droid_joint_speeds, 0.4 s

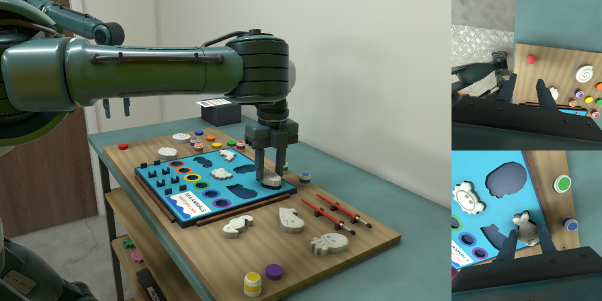R joints 91 30 -106 75 -86 75 -30, 548 -174 61, 0 0 -100, 97 -26 0, 39. L joints 118 62 -123 127 95 -76 139, 356 249 135, 0 0 -100, 98 -21 0, 41. Torso joints 391. Base. Camera 3 -742 431, 55 75 -38, 81 -59 1

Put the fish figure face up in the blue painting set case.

[-0.03, -0.01, -0.01, -0.01, -0.01, -0.02, 0.00, 0.73, 0.00, 0.00, 0.00, 0.00, 0.00, 0.00, 0.00, 0.63, 0.000, 0.000, 0.000, 0.000]
